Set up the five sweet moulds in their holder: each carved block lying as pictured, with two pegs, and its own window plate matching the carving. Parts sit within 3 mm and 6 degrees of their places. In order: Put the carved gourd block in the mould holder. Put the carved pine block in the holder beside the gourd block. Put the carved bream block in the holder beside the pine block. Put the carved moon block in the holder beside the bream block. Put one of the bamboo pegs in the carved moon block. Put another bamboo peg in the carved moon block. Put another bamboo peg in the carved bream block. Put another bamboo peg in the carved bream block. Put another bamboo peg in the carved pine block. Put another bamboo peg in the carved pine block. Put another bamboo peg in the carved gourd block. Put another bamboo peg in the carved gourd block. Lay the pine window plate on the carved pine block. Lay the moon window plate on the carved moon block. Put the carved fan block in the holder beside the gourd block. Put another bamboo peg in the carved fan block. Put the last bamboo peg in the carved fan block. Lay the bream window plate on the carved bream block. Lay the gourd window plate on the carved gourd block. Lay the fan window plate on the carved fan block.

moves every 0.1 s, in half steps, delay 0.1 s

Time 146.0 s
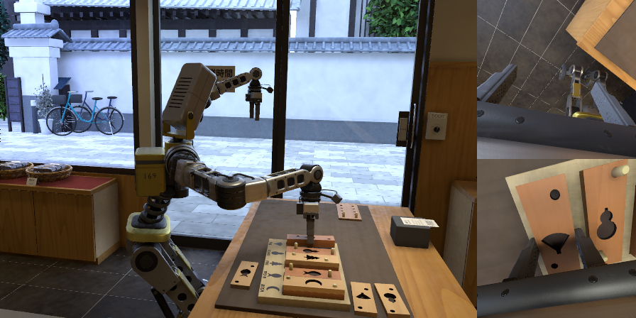C511 R558632573502599490485490402051e494584544 L520552770500600500518500402110e455528763

R497504506
R497504504502500500500
R500510500506500501500
R500512498512500502500
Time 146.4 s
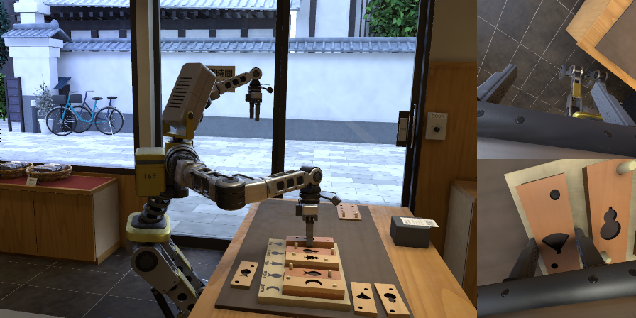C511 R557633573502600491485491401051e494585544 L520552770500600500518500402110e455528763

R501512496516500503500
R503506496512500502500
hold
hold
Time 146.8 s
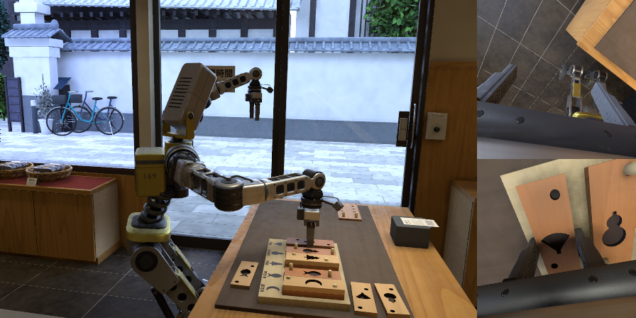C511 R558635573500600500485500401051e492585543 L520552770500600500518500402110e455528763

hold
hold
R500500500500500500510
R500500500500500500509
R500498500
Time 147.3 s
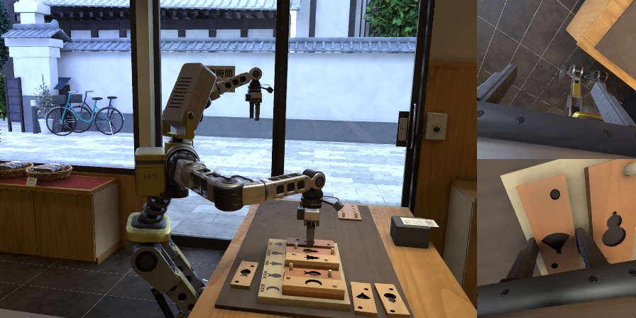C511 R558635573500600500485500401061e492585543 L520552770500600500518500402110e455528763

R500482502
R501464504
R513448522499496494500
R529446543498490486500
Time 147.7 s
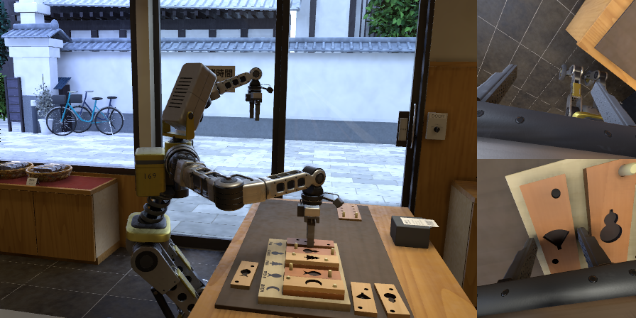C511 R558632573500600500485500401060e493584543 L520552770500600500518500402110e455528763

R549462573498482477500e535488524
R564484595499478471460
R570496606499476469500
R570500608501476468500
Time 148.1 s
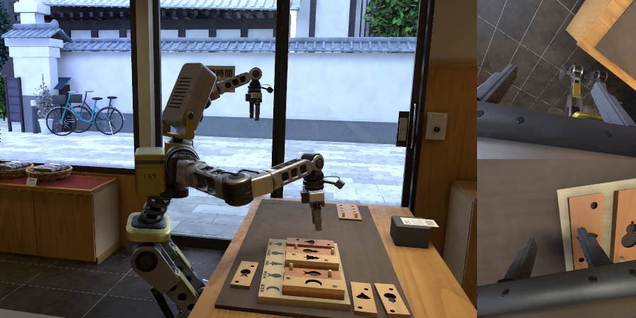C511 R566624584513599499495500400060e500583548 L520552770500600500518500402110e455528763

R570498606503476466500
R570498608505476466500
R570498608507476469500
R567498610507476469500
